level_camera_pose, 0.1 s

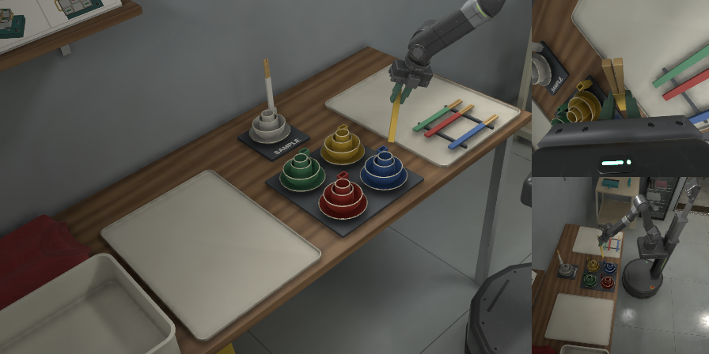R 282 1017 1555, -33 93 15, 94 32 6, 17. Base. Camera 1155, -7 63 77, 99 11 0
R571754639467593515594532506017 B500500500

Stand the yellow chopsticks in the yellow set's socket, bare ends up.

R564751638466591523594530519008
